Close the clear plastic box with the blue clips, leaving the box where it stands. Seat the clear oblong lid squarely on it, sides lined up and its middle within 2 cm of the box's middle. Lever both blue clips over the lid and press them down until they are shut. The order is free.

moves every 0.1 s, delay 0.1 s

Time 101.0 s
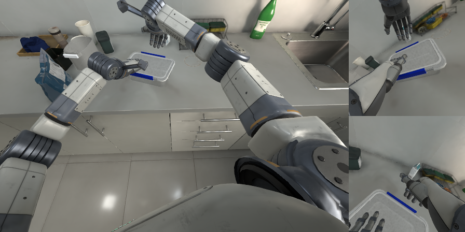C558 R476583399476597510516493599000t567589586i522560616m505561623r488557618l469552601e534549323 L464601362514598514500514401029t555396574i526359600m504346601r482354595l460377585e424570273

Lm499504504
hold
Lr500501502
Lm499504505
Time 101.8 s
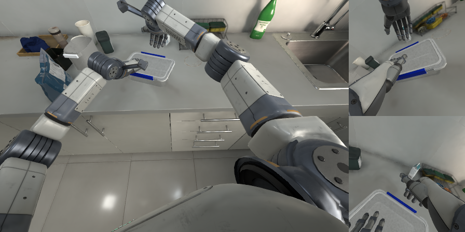C558 R476583399476597510516493599000t567589586i522560616m505561623r488557618l469552601e534549323 L464601362514598514500514401029t555396574i526359600m504346601r482354596l460377585e424570273

Lm500505505
hold
Lm500505506
hold
Lm500506507r500501500
Lm500505506
Lr500501501
hold
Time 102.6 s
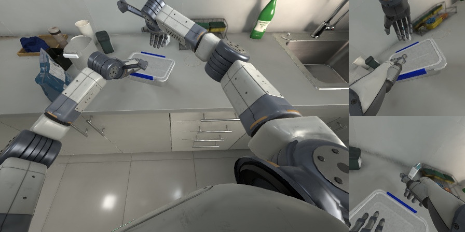C558 R476583399476597510516493599000t567589586i522560616m505561623r488557618l469552601e534549323 L464601362514598514500514401029t555396574i526359600m504346602r482355596l460377585e424570273

hold
Lm499504505
Lm499504504r501501501
hold
Li501497496m499505505
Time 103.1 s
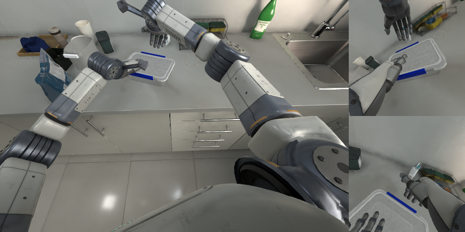C558 R476583399476597510516493599000t567589586i522560616m505561623r488557618l469552601e534549323 L464601362514598515500515401028t555396574i526359600m504347603r482355597l460377585e424570273

Lm500503503
Lm500503503
Li500497496m500503502
Lm500503502
Lm500503501
Lm500502501
Lm499502500
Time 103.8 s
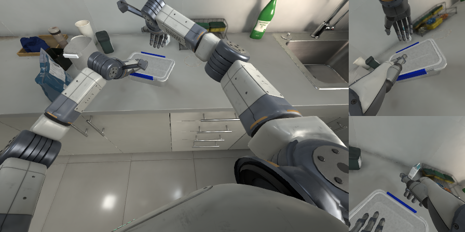C558 R476583399476597510516493599000t567589586i522560616m505561623r488557618l469552601e534549323 L464601362514598515501515401029t555396574i527358599m505347603r483356598l460377585e424570273

Lm499502501r499500500
Lm499502501
Lm499503502
Lm499500500
Rt501498502i500502502 Lm500503504
Rt505482513i500509506m500493495r500497498 Lm500499499
Rt497448531i498527510m500484479r501487486l503494495 Lm500504505r499502502
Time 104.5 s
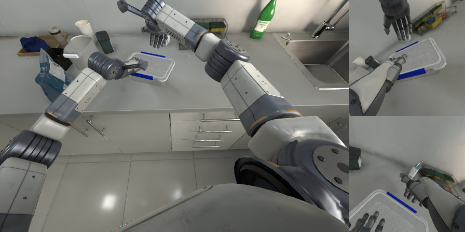C558 R476583399476597510516493599000t568588586i522560616m505561623r488557618l469552601e534549323 L464601362514598514500514401029t555396574i527358599m504346600r482354596l460377585e424570273

Rt467419537i497539507m500484465r502483469l507487481
Rt445421525i496533502m501491463r502486458l509486466
Rt450445508i494516498m501497473r501496467l508493468 Lm500502502r500502503
Rt474478499i496507497m501500487r500502482l503501480 Lm500502503
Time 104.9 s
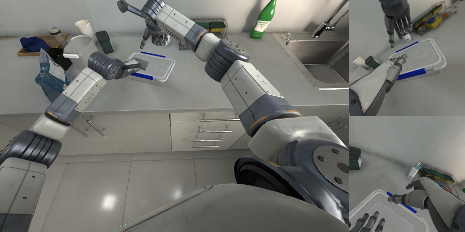C558 R476583399476597510516493599041t544515626i520599626m505544589r490540587l475539582e534549323 L464601362514598514500514401029t555396574i527358599m504347601r482355597l460377585e424570273

Rt490489497m500499494r500501492l501501491
Rr500500496l500501496 Lm500502503
Rr500500498 Lm500504505r500501502
Rt499510501i499485502r500500499 L500502499m500505505
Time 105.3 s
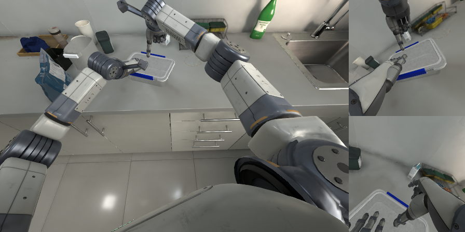C558 R476583399476597510516493599070t516490624i516605623m506543575r490540568l479539561e534549323 L464601362514598514500514401029t555396574i527358599m504346601r482355597l460377585e424570273

Ri499481496r500500499 L499499499m500504505r499501501
Rt500513500i500483494 L499494497
Rt500509496i501486483 L498487493499500500500m500504505r499501501
Rt500510490i501489487 L497482488501499499500m500502502r500500499e491500494
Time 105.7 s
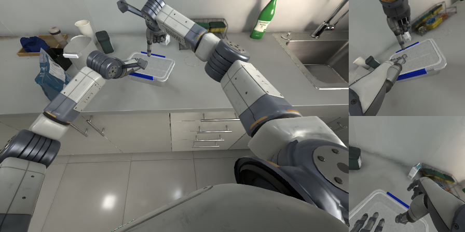C558 R476583399476597510516494599050t515500625i515586621m506543575r490540566l478539560e534549323 L464600361514598514500514401028t555396574i527358599m504348604r482356599l460377585e423569273

R500501500499501499500t500512483i501490491 L496481482503498499500m500498497
R501502500498502499500t500510486i501490498 L494484476505498499500m500496496r501499499
R502504499497503499500t501512491i501494500 L492486472506498499500m500496496
R505505499496503498500t501511497i501495500 L491486469507497499500
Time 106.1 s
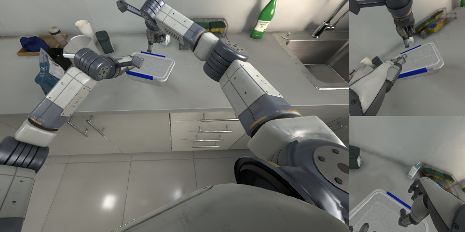C558 R476583399477597509517495598029t516514610i516573608m506543575r490540566l478539560e533548323 L462592354514597519503518402028t555396574i527358599m504348604r482356598l460377585e417570268

R505506499496503498500t500504500i500498499 L492487469507497499500
R504506499496504498500t500504498i501492497m500500498r500500498l501500498 L492488469507497499500
R504507499495505498500t500500499i500499500m500501500r500499500l501500500 L492487469507497499500e485506474
R504507499495504498500t501503499r500500501 L492487469507497499500
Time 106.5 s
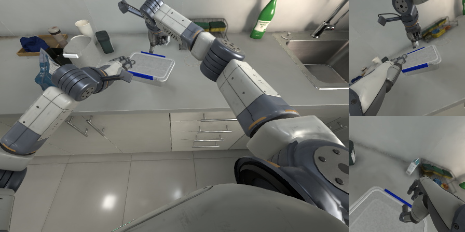C558 R478586398480598505522500597018t516523607i517567607m506543574r490540566l479539560e530548322 L458586340515594530508529405029t555396574i527358599m504346602r482355598l460377585e409572256

R504506499495504498500t501503500i500499500m500500501r500500501l500500501 L492488470506497499500
R504505499496503498500t501500500i500501500 L493489474506498499500
R503504499497502499500t500500501 L495492481504498499500
R502503500498502499500t500500501 L498496488502499499500
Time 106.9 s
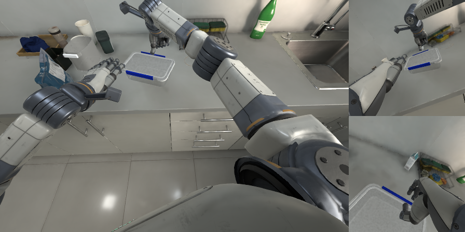C558 R480588397483599499528506596014t517526606i518566607m506543574r490540566l479539560e525546321 L455580328515590540512539409029t555396574i527358599m504346602r482355598l460377585e403573245

Rt500501500 L499498495
hold
hold
R500507500502500499500
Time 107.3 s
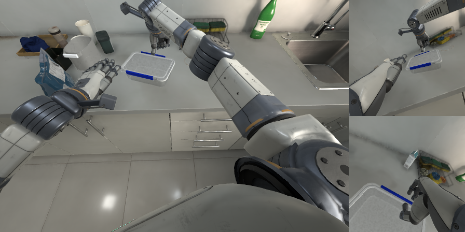C558 R481589397484599497530508595014t517526606i517568607m506543574r490540566l479539560e523545321 L455579325515589542513540410029t555396574i527358599m504346602r482355598l460377585e402573242

R500513499503500499500
R501516500
R501514500
R500510500
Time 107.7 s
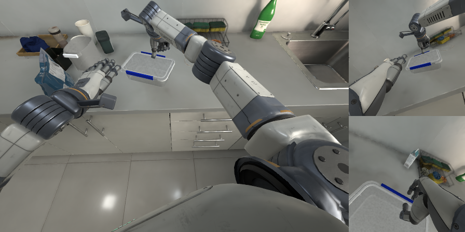C558 R481593397485599500530505595014t517526606i517568607m506543574r490540566l479539560e525549321 L455579325515589542513540409029t555396574i527358599m504346602r482355598l460377585e401573242

R500506500
hold
R500503500t500500501
Rt500504501i500495500
hold
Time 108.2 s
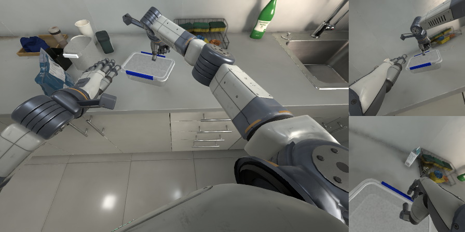C558 R481596397484599500530505595014t517526605i517568607m506543574r490540566l479539560e525550321 L454579325515589542513540409029t555396574i527358599m504346602r482355598l460377585e401573242

hold
Rt501503501i501495500
Ri500501500
Ri500501500
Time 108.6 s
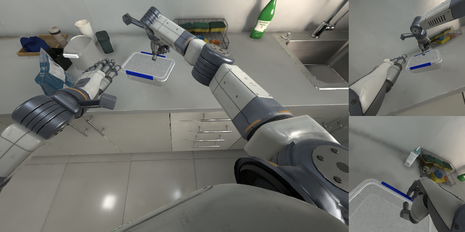C558 R481596397484599500530505595009t517530606i518563608m506543574r490540566l479539560e525550321 L455579325515589542513540409029t555396574i527358599m504346602r482355598l460377585e401573242

Rt500503500
hold
Rt500503501
Rt500503501
hold
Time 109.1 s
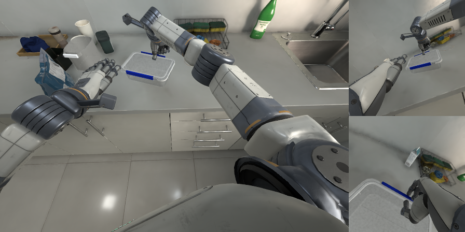C558 R481596397484599500530505595005t518534605i518564608m506543574r490540566l479539560e525550321 L455579325515589542513540409029t555396574i527358599m504346602r482355598l460377585e401573242

Rt500498501i500499500
Rt500502499i501494498m500500499r500500499l500500499
Rt501509495i502488494m500500497r500500497l500500497
Rt502516491i504483490l501500497
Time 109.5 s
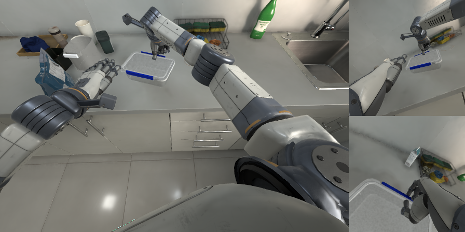C558 R481596397484599500530505595003t518534605i518562608m506543573r490540566l479539559e525550321 L454579325515589542513540409029t555396574i527358599m504346602r482355598l460377585e401573242

Rt502517490i503484490m500500497r500500497
Rt502518490i503483490m500500497r500500497l501501497
Rt502518490i503484491m500500497r500500497
Ri502483491m500500497r500500497
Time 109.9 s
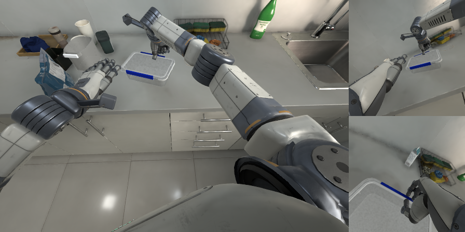C558 R481596397484599500530505595000t519536605i520560606m506543569r490540562l479540556e525550321 L455579325515589542513540409029t555396574i527358599m504346602r482355598l460377585e401573242

Rt501518489m501500497r500500497l500500498
Rm501500497l500500498
Ri502483490m500500497r500501497l500500498
Rm500501498l500501498
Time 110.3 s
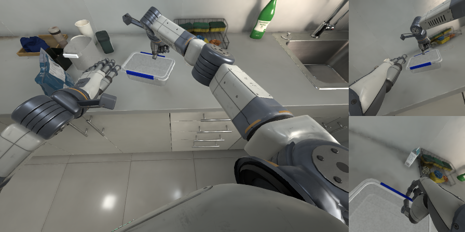C558 R481596398484599500530505595000t519536606i520560607m507543566r490540559l479540553e525550321 L455579325515589542513540409029t555396574i527358599m504346602r482355598l460377585e401573242

Rm500501498
Ri503483489r500501499l500501499
Rm500501499l500501499
Rr499501499
Rr499501499
Rr499502499
Rt502518488
Rr500501500
hold
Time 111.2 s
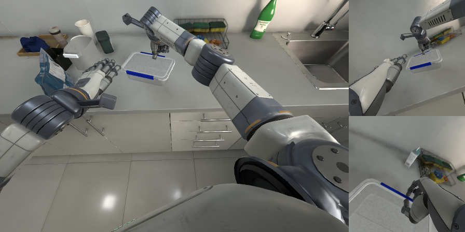C558 R481596398484599500530505595001t518537606i519560607m507545563r490543556l478542551e525550321 L454579325515589542513540409029t555396574i527358599m504346602r482355598l460377585e401573242

hold
hold
hold
hold
hold
hold
hold
hold
Ri503483490
hold
Rt503518488
hold
hold
hold
hold
hold
hold
hold
hold
hold
hold
hold
hold
Rt503519487
hold
Ri504484490
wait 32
Ri503484491
hold
hold
hold
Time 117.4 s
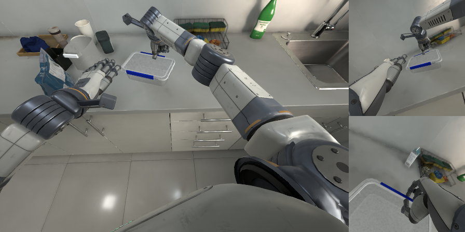C558 R481596398484599500530505595001t519537606i520560608m507545563r490543556l478542551e525550321 L455579325515589542513540409029t555396574i527358599m504346602r482355598l460377585e401573242

Rt501518487
hold
hold
Ri501483490
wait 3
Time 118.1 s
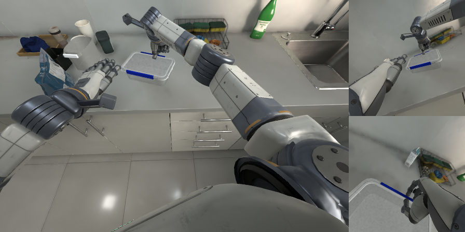C558 R481596398484599500530504595001t519537605i519560608m507545563r490543556l478542551e525550321 L454579325515589542513540409029t555396574i527358599m504346602r482355598l460377585e401573242

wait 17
Ri502484491
hold
Rt502518487
hold
hold
hold
hold
hold
hold
hold
hold
hold
hold
hold
hold
hold
hold
hold
R501502499t502514492i502488494
R501501499t500504498i500496499
R500501500t500499500i500501500
R500500500t499496501i499504500
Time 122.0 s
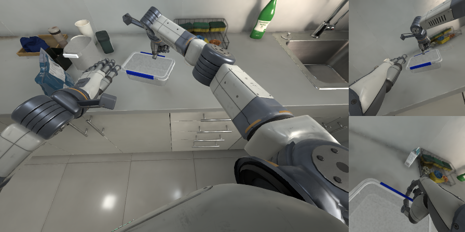C558 R481596397485599500530505595000t520537606i521560608m507545563r490543556l478542551e526550321 L455579325515589542513540409029t555396574i527358599m504346602r482355598l460377585e401573242

R500497500t499493500i499506500m500500501
R500492500t499496500i499502500m500499503r500499502l500499501
R500487499t499491500i498508500m500499505r500500503
R502483498t498484503i497518505m500499507r500498505l501498505
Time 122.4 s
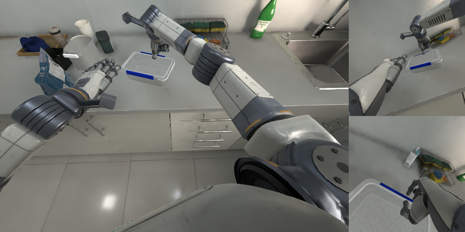C558 R481594397485599500530505595008t518531606i519565608m507545564r490543556l478542551e525549321 L454579325515589542513540409029t555396574i527358599m504346602r482355598l460377585e401573242

R507477494502499499500t497480509i497517507m500500506r500499503l501499503
R513472490504498499500t497486508i498512507m500500505r500497504l501499506e532493508
R520475486506497498500t497493505i499505504m500500504r500498504e542497506
R526479483508495497500t498496503l500499504
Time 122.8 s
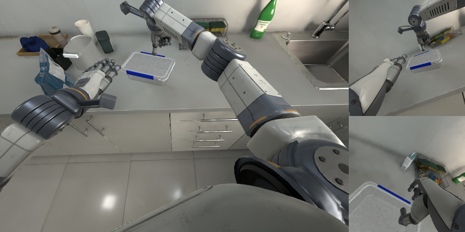C558 R484585395486599503528502596035t516513613i516582615m507544572r490541561l479540555e534547323 L455579325515589542513540409029t555396574i527358599m504346602r482355598l460377585e402573242

R530481480510493496500t499498501r500500502l500500502
R533481477512492495500t501499501r500500502
R535480476513491495500
R536480476512491495500r500501501
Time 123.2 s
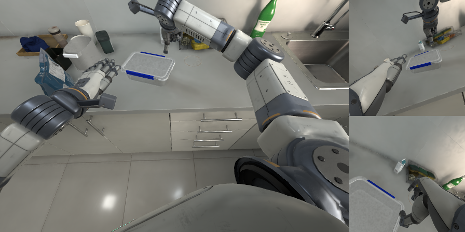C558 R496576387490598517519485597039t514510616i515584617m507543574r490540565l478539559e556548322 L455579325515589542513540409029t555396574i527358599m504346602r482355598l460377585e401573242

R536481476512492495500
R535481477512492495500
R529484480510493496500
R521489486507495497500
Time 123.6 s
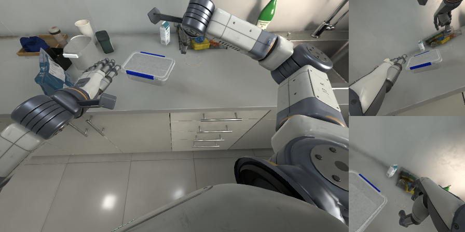C558 R512567377494594534505466594039t515510616i515584617m507543574r490540566l478539559e577548315 L454579325515589542513540409029t555396574i527358599m504346602r482355598l460377585e401573242

R512494492504497498500
R505497497
hold
R500500501500500500500
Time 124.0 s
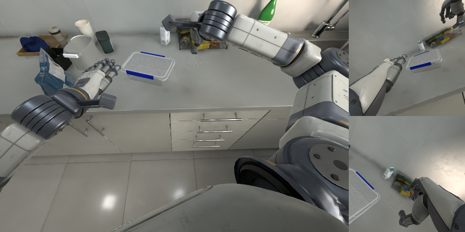C558 R518564373495591541500459591039t515510616i515584617m507543574r490540566l478539559e584547310 L454579325515589542513540409029t555396574i527358599m504346602r482355598l460377585e401573242

hold
hold
hold
hold
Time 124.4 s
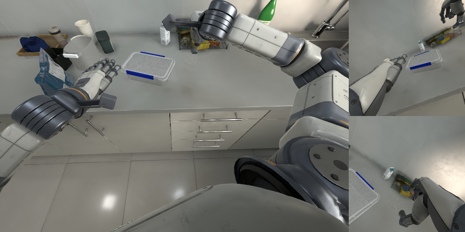C558 R518564373495591541500459591039t515510616i515584617m507543574r490540566l478539559e584547310 L454579325515589542513540409029t555396574i527358599m504346602r482355598l460377585e401573242

hold
hold
hold
hold
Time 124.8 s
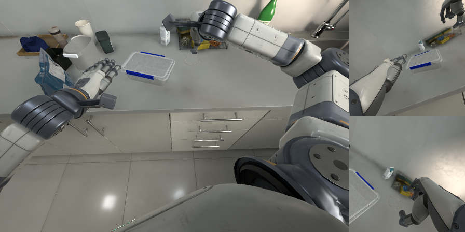C558 R518564373495591541500459591039t515510616i515584617m507543574r490540566l478539559e584547310 L455579325515589542513540409029t555396574i527358599m504346602r482355598l460377585e401573242

done
